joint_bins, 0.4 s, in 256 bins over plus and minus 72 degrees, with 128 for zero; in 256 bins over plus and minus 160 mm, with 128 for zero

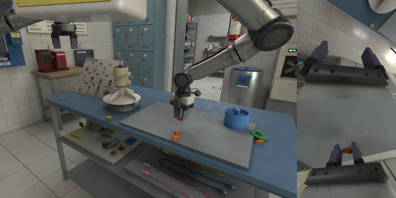R joints 48 52 -108 112 40 -58 109, 289 -252 75, 0 1 -100, -49 -87 -1, 30. L joints 1 64 -4 144 72 -109 52, 289 344 375, 0 0 -100, 0 -100 0, 94. Torso joints 508. Base. Camera -438 -314 404, 90 27 -33, 29 -96 1

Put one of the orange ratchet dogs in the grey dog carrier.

138 116 132 132 139 113 131 74 128 128 128 128 128 128 128 255 128 128 128 128
